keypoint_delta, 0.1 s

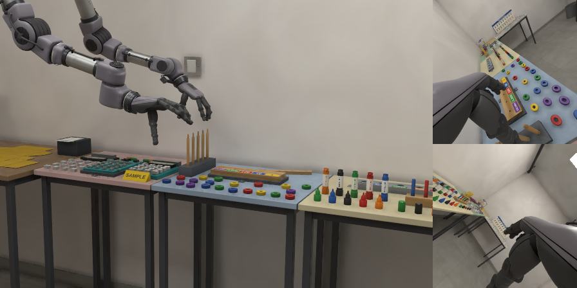R -128 247 1662, 48 78 -40, 83 -55 -7, 96, tips 15 -12 123, 26 105 124, 5 106 125, -16 106 122, -40 102 103. L -93 283 2292, 0 100 0, -91 0 42, 96, tips 15 12 123, 26 -105 124, 5 -106 125, -16 -106 122, -40 -102 103. Base. Camera 526, 0 17 99, 100 -1 0

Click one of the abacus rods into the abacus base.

R487493486523504521519496544i500500500r500500500 L500500500
